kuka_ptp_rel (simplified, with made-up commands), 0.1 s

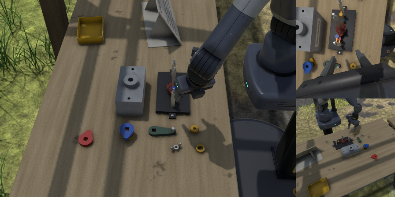R joints -42 36 98 -24 56 -54, 396 203 120, 14 -34 -93, -93 -37 -1, 62. Torso joints 564. Base. Camera 471 964 958, 5 -66 -75, -100 -6 -1

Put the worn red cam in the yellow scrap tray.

PTP_REL {A1 3.25, A2 -1.99, A3 0.87, A4 -0.41, A5 -0.04, A6 -3.19}
